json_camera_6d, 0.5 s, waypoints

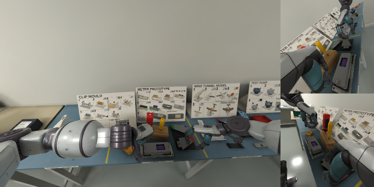R 329 314 579, -29 91 31, -73 -41 54, 34, tips 21 31 153, 30 85 154, 6 86 154. L 36 280 568, 8 74 67, -69 53 -50, 0, tips 24 -45 133, 28 -68 135, 9 -55 83. Base. Camera 689, 0 -79 -61
{"right": {"position": [0.329, 0.314, 0.579], "rotation": [-0.615, 0.069, -0.785, -0.734, -0.415, 0.538], "gripper": 0.034, "thumb": [0.021, 0.031, 0.153], "index": [0.030, 0.085, 0.154], "middle": [0.006, 0.086, 0.154]}, "left": {"position": [0.036, 0.280, 0.568], "rotation": [0.719, 0.422, -0.552, -0.690, 0.528, -0.495], "gripper": 0.000, "thumb": [0.024, -0.045, 0.133], "index": [0.028, -0.068, 0.135], "middle": [0.009, -0.055, 0.083]}, "base": [0.000, 0.000, 0.000]}

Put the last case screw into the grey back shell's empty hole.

{"right": {"position": [0.329, 0.314, 0.579], "rotation": [-0.615, 0.068, -0.786, -0.733, -0.416, 0.538], "gripper": 0.034, "thumb": [0.021, 0.031, 0.153], "index": [0.030, 0.085, 0.154], "middle": [0.006, 0.086, 0.154]}, "left": {"position": [0.146, 0.302, 0.576], "rotation": [0.904, 0.265, -0.336, -0.426, 0.638, -0.642], "gripper": 0.000, "thumb": [0.025, -0.048, 0.132], "index": [0.028, -0.065, 0.135], "middle": [0.009, -0.055, 0.083]}, "base": [0.000, 0.000, 0.000]}
